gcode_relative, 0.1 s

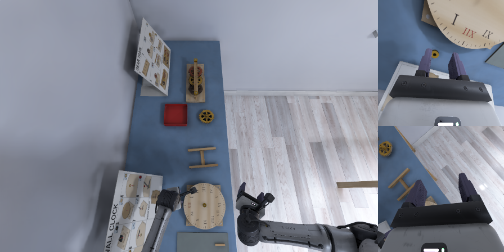R 205 -266 234, 66 -38 -64, -50 -87 0, 71. L 177 58 79, 2 -15 -99, -98 -17 0, 39. Base. Head 0 69. Camera 216 0 984, 36 0 -93, 0 -100 0

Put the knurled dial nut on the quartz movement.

T2 G91 G1 X2.5 Y7.3 Z-10.1 A2.4 B0.6 C1.2 S38.7
